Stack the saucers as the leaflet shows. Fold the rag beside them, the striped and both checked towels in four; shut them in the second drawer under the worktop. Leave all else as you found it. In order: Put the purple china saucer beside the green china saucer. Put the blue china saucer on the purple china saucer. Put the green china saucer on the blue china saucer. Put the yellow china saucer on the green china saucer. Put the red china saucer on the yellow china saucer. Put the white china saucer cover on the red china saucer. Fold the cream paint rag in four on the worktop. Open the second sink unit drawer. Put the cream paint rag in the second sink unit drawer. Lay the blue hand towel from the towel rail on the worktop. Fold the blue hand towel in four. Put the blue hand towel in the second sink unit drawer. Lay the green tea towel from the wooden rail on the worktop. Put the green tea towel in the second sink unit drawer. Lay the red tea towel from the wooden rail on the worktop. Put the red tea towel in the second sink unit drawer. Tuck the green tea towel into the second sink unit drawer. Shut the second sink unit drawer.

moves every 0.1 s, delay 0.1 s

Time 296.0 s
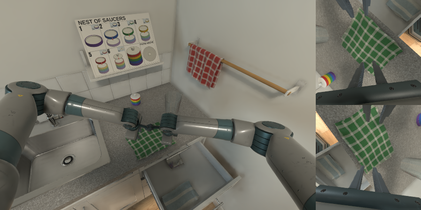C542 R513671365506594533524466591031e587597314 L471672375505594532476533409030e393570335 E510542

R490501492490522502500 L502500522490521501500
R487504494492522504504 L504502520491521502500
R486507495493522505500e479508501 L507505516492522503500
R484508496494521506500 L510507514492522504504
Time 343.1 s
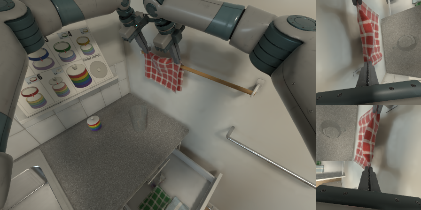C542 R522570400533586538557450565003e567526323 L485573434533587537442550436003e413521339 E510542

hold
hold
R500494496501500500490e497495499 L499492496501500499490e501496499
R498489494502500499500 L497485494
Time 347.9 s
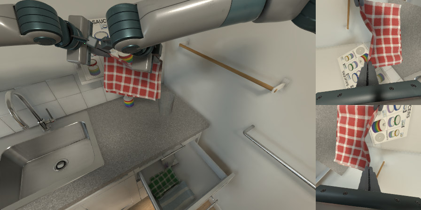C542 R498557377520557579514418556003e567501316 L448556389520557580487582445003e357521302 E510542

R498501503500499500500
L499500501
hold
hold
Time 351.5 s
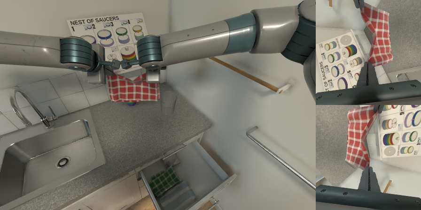C542 R495582393498565576496424565003e577519321 L446583391496565576505576436003e369523314 E510542

R498542527496485501500 L497544503495486500500e525512527
R497543527497486500500 L497544503496486500500
R497543526497486500500 L497544502496486500500
R495543524497487500500 L498544502497487500500
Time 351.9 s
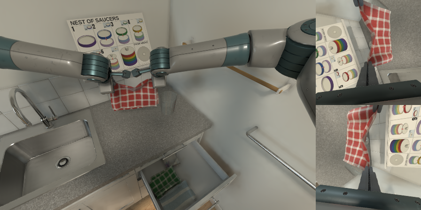C542 R494597403486568572486427567003e580530323 L445599392485569571516573433003e377528322 E510542

R495543522498488500500 L498543502498489500500
R494544520499489500500 L499543502498490500500e521521520
R493545519499489500500 L499543502499490500500e521521519
R492545519499489500500 L499543502499490500500e523522519
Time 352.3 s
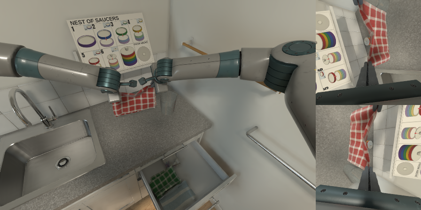C542 R492612410477570567476429566003e580541325 L444613394476570567524571434003e384534329 E510542

R492545519499490500500 L499543502499490500500
R493544519499490500500 L499542502499491499500
R493541517500491500500e481532504 L500539502499491499500
R494537515500492500500e480526503 L500535501499492499500
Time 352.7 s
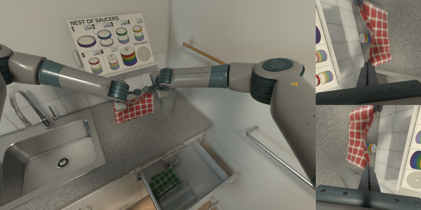C542 R489627417469572563469430564003e575552326 L443628395469571563532570436003e390543334 E510542

R496529511500493500500e482523503 L500528500499494500500
R497522508500495500500 L500521499499495500500
R499513504500497500500 L501512499500497500500
hold
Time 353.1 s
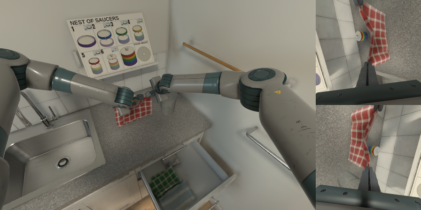C542 R487637421465572560464430562003e571558326 L443636395465572560536569437003e394548336 E510542

hold
hold
hold
hold
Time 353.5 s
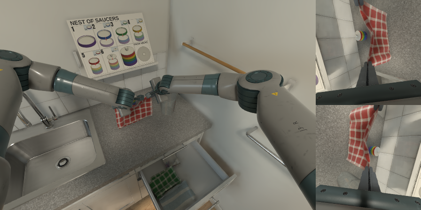C542 R487637421465572560464430562003e571558327 L443637395465572560536570438003e394548336 E510542

hold
hold
hold
R503503494 L503504495
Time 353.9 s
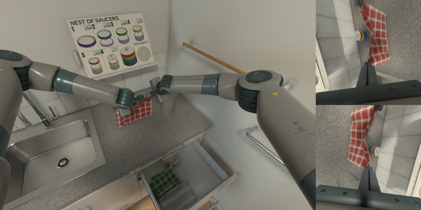C542 R487637421465572560464430562003e571558326 L443637395465572560536569438003e394548336 E510542

R506509489 L506509490
R509516483500499500500 L509516484
R512520480 L512520481
R513522477 L513522479e515515507
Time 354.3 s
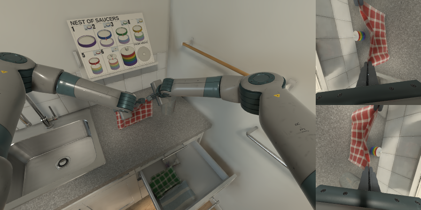C542 R489641417465572560464430562003e575561326 L445641392465572560536570438003e396552337 E510542

R513523476 L513523477
R513523476501500500500 L513522477501499500500
R513523476 L513523476
R513523476 L513523476
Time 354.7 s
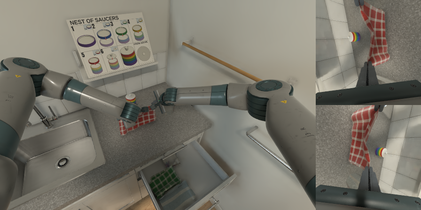C542 R493649410465571561464430561003e581567324 L449649385465571560536570438003e400557339 E510542

R513524475 L514523476501500501500
R513523475501500501500 L514522476
R514522475 L514522475
R515521475 L514521476
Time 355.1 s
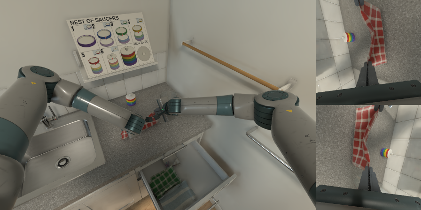C542 R497657403465571561464429561003e588574321 L453657377464571561536571439003e406564341 E510542

R515521476e517518490 L514522475
R514522475 L514522475
R514522475 L514521475501500500500
R514522475 L514521475e522522502
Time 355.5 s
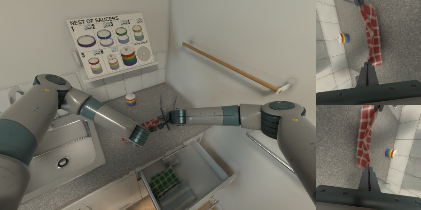C542 R502664395464571561464429561003e595581317 L458665370464570561536571439003e411572342 E510542

R514521475 L514521475
R514521475 L515521476
R514521475501500500500 L514522475
R513521475 L514521475
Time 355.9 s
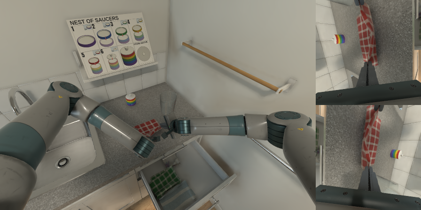C542 R506671387464570561464429561003e600588313 L462672362464570562536571440003e418580342 E510542

R514521475 L514521475
R514521475 L514521475
R514522476 L514521476501500500500
R512520477 L513520477
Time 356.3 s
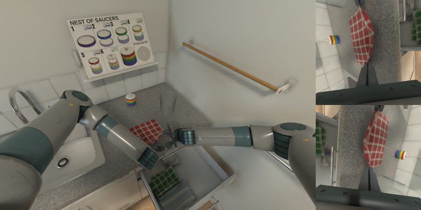C542 R511679379464570562465429560003e606595307 L467679354464570562536571440003e424589341 E510542

R512518480 L511518480e520519495
R509514483 L509514484e516514496
R507510487 L507511487
R504506491 L504506492500500500500
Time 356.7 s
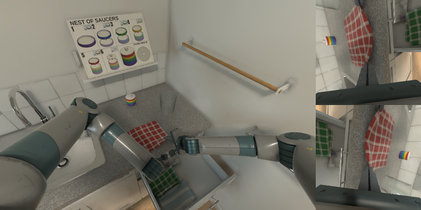C542 R514684374464570562465428560003e609600303 L470685349464570562535572440003e429595339 E510542

R502503495501499500500
R500500498
L500499498
R500499499500500500500
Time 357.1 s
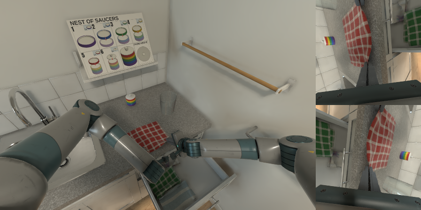C542 R515685373464569562464428560003e610601302 L471685348464570562535572440003e430595339 E510542

hold
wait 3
R499498499500500500510 L500499499500500500510
R499497499500500500515 L500498499500500500515
R499496499 L500497499
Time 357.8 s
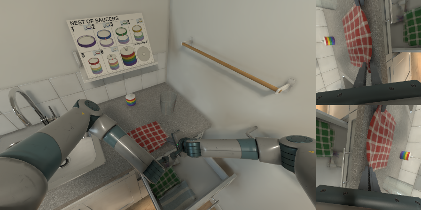C542 R515685373464570562465428560003e610601302 L471685348464570562535572440018e430595339 E510542

R500496499 L500496499
hold
hold
hold
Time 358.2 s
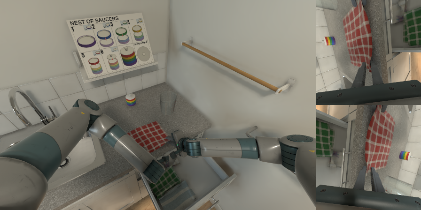C542 R515684373464570562464428560018e610600302 L471684348464570562535572440018e430595339 E510542

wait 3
L499499499
R499499499
L499499500
hold
R499499499
L499499499
hold
hold
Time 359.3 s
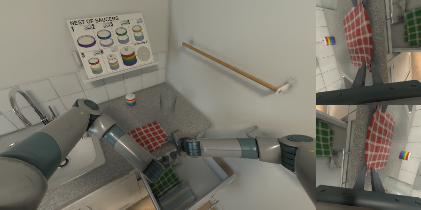C542 R514684373464570562464428560018e610600302 L471684348464570562535572440018e430595339 E510542

R502492495 L502492495
R504484491500501500504 L503485493500501500504
R504476490497505498500e503480509 L501477497497504499500
R502472493492509496504 L497473505493508497505
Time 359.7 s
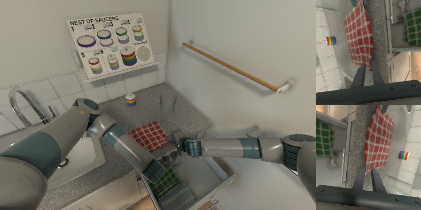C542 R515681371465570562465429561022e612598303 L471681346465570562535571439022e429593340 E510542

R497472497488513495500 L491472516489512495500
R493474500486515494500 L486475523487515494500
R489480499486518495500 L487480527487517495500
R489486497487519497504 L490486528487519497503
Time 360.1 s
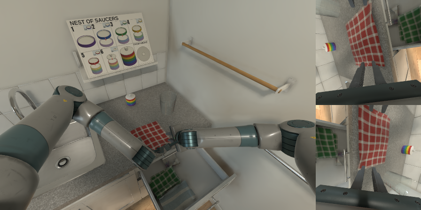C542 R514672371478580556473440575026e605588311 L468673353478580556528561425026e414577342 E510542

R491493494488521499500 L495491527488521499500e460464494
R492496492489521500500 L497495526489521500500e463475491
R493498491489521500500 L499497525489521500500e469479491
R492499491489521500503 L499498525489521500503e472482491
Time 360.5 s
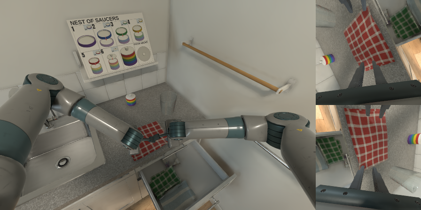C542 R511671369491587548492451587030e596587315 L466671362490587548509549413029e401567339 E510542

R491499490489521500500 L498498526489522500500e477482492
R491499490490521500500 L498499525490522500500e481485493
R491499490490521500500 L498498525490522500500e486484495
R491499490490521500503 L498498524490522500504e490488496
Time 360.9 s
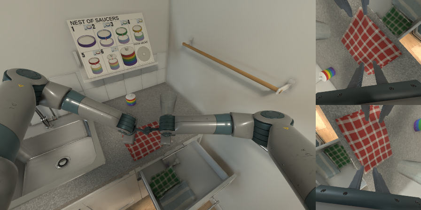C542 R508671366502592538513462591033e587589318 L466671371501592538486538408032e395562337 E510542

R491499490489522500500 L498498525489521500500e496486499
R490499491489522501500 L499498524489521500500e499492500
R489501492490521502500 L502501522490521501500e507493504
R488503493492521503504 L505502519491522501504
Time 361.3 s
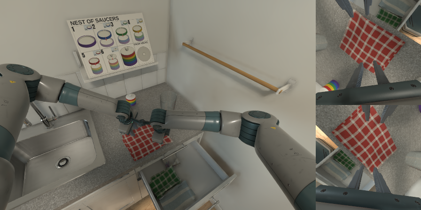C542 R505671364509596525536473589036e578590319 L465671379508597525464526410036e394558337 E510542

R486506495493521505500 L508505516492522503500
R486508496494522506500 L510507513492523504500
R484509497494522507500 L512508512492523504500
R483510497495522508504 L513509511492523504504
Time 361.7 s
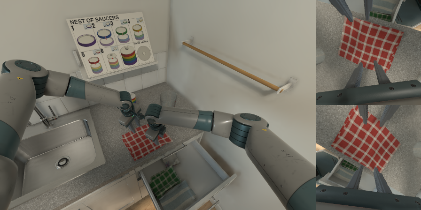C542 R500673363508599515559483579040e572594318 L467673384509599513441516421040e401557340 E510542

R482510498495522508500 L512509511493522504500
R482510498495521508500e483511495 L511510510493522505500e534515510
R484509499495520507500 L511508509493520504500e534515509
R486508499496518506500 L511507508494518504500
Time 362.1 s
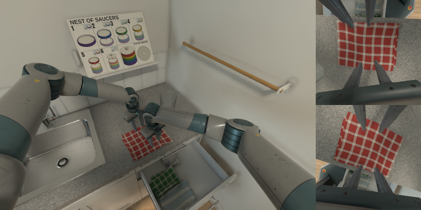C542 R494677362502600508577494563044e567599317 L471677388506600502423506437044e411562343 E510542

R489507498497515505500 L508506507495515503500
R492504499498511504503 L506505505497512503503
R494502499
R497500498500503501500
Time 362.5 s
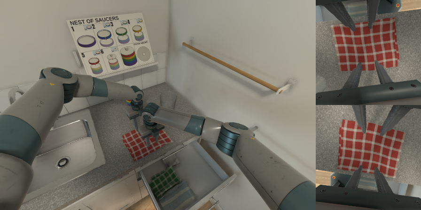C542 R490679362498600504586499551044e564601315 L473679391503600496414501449047e418566344 E510542

R499499498 L501499499500501500500
hold
hold
hold
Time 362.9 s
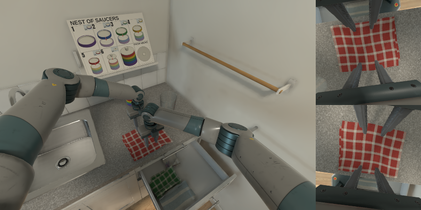C542 R490679362498600504586499551047e564602315 L473680391503600496414501449047e418566344 E510542

hold
hold
hold
hold
R502499498 L501498498
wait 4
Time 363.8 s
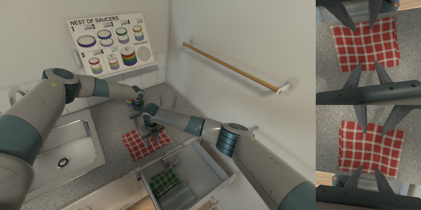C542 R490679362498600505586499551047e564602315 L473679391503600496414501449047e418566344 E510542

R501504499 L500504498
R501510499500499501500 L500510498500499501500
R502514499 L500514498
R502516500 L501515498
R502516500500499500500 L501515498500499500500
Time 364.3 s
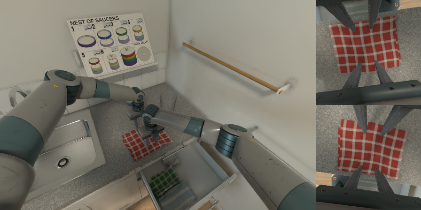C542 R490683362497600504586500551047e564604314 L473683391503600496414500449047e419569344 E510542

R501515499 L501515498
R501510498 L501510498500499500500
L501505498
hold
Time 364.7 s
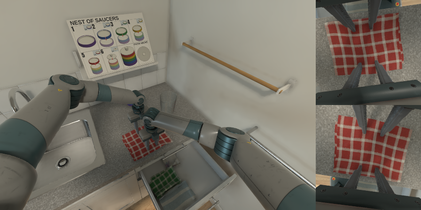C542 R491688362497600504585500552047e563606313 L473688390503600495415500448047e420572344 E510542

hold
R501499499
hold
R500500499 L500499499
R500501499 L500501499
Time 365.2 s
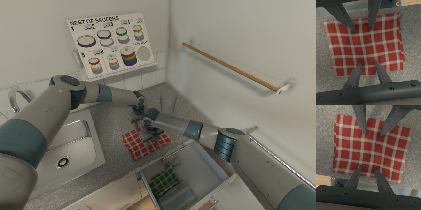C542 R491688363497600504585500552047e563606313 L473688390503600495415500448047e420573344 E510542

R501502499 L501502499
R501503499500499501497 L501503498
R501503499500499501509 L501503498
R501504499 L501503498500500500497
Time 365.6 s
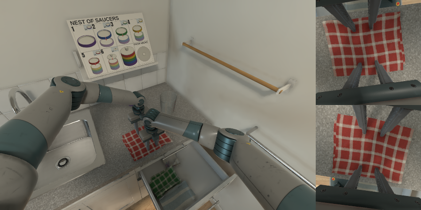C542 R491689363497600504585501553046e563606313 L473689391503600495415500448047e421574344 E510542

R501504498500500500490 L501503498500500500490
R501503499500500500490 L501503498500500500490
R501503499500500500490 L500502499500500500493
R501503499500500500494
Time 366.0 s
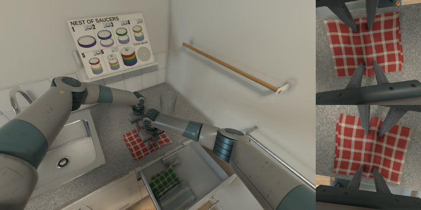C542 R490689363497600504585500553036e562606314 L473689391503600496415500448030e421574344 E510542

hold
L500502498
R501502499500501501490 L500502498500500500490
R501502499500501501490 L500502498500500500490
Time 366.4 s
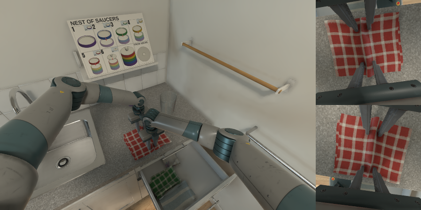C542 R490689363497600504585500553021e562606314 L473689391503600496415500448020e421574344 E510542

R502502498500500500493 L500502498499500500494
R501503498500500500500
hold
R501502498 L500502498500500500500
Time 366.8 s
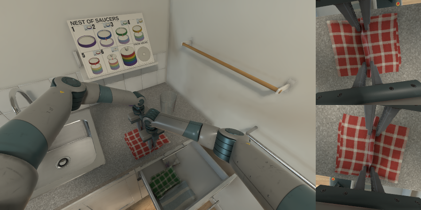C542 R490689363497600504585500553015e562606314 L473689391503600495415500448015e421574344 E510542

R501502498500500500492 L500502498500500500492
R501503498500500500492 L500502498500500500492
L500502498500500500495
L500502498500500500495
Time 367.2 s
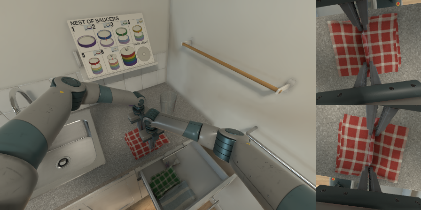C542 R490689363497600504585500553005e562606314 L473689391503600496415500448010e421574344 E510542

L500502498500500500495
R502502499
hold
hold
R501503499
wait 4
R502502498
hold
R502503499500500500495
hold
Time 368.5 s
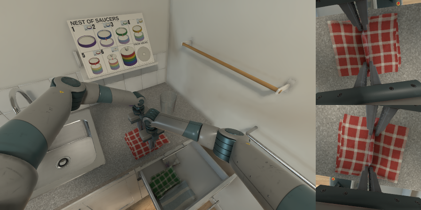C542 R490689363497600504585500553004e562606314 L473689391503600496415500448010e421574344 E510542

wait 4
R501502498
hold
hold
R501500499 L500500498
R501497499 L500497498
R501492499 L500492499
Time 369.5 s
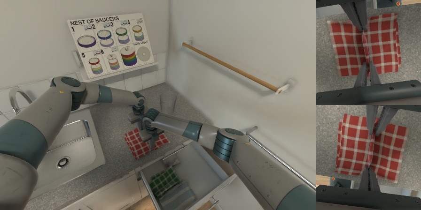C542 R490689363497600504585500553002e562606314 L473689391503600496415500448010e420574344 E510542

R502488498 L500488499
R502485498 L501484499
R501484498501500501500 L501483498
R500484498 L501484497
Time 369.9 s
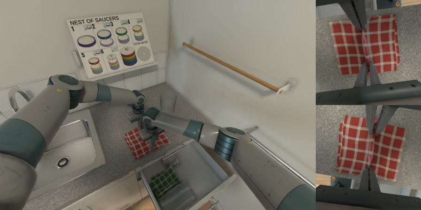C542 R491685362497600504585500553002e564605314 L473685390503600496415500448010e419571344 E510542

R500485498 L500484498
R501485499 L500484499
R501485499 L500485499
R501486499 L500486498
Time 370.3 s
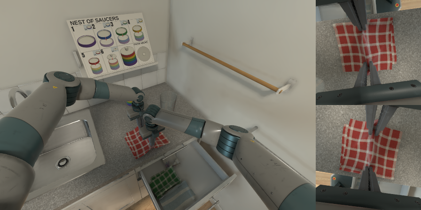C542 R491680363497600505585500553002e566603315 L473681390503600496415500448010e417568344 E510542

R501487499 L501487498
R501489499 L501489498
R501491499 L501491499499500501500
hold
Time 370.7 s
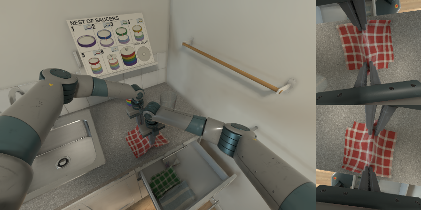C542 R491677363497600505585500553002e566601316 L473677390503600496415500448010e416566344 E510542

hold
L501498498500500500500
hold
hold
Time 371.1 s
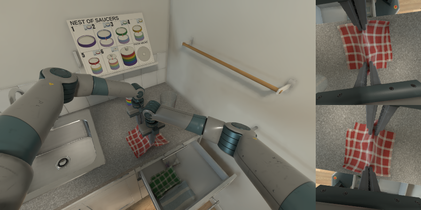C542 R491676363497600505585500553002e566601316 L473676390502600495415499448010e416565344 E510542

hold
R501502498 L501501499e506501501
R501504498 L501504499
R501508498 L501508499
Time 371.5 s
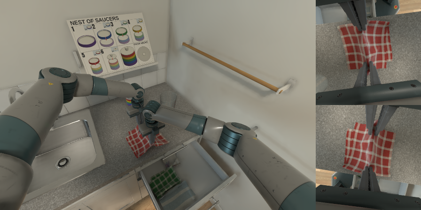C542 R491676363497600505585500553002e566602316 L473676390503600495415499448010e417565344 E510542

R501510499 L501510498
R501511499500500499500 L500511498501500500500
R501512499 L500511499
R500512498 L500511499
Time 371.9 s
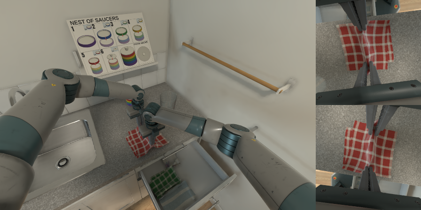C542 R491680363497600505585500553002e565603315 L473680390503600495415500448010e418568344 E510542

R500512498 L501512499
R500512498 L501512498
R501512498 L501512498
R501511499 L501510499501499500500
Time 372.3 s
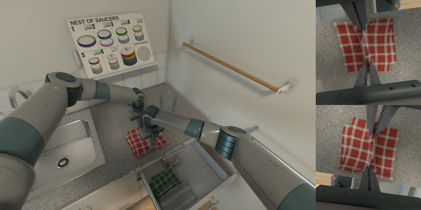C542 R491684362498600504585500553002e564605314 L473684390503600495415500448010e419571344 E510542

R500509499 L501509499
R500507499 L501507498
R501505498 L501506498
R501503498
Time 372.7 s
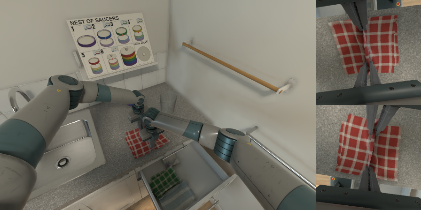C542 R490687363498600505585500552002e563606313 L473687390503600496415500447010e419573344 E510542

hold
R501500499
hold
hold
hold
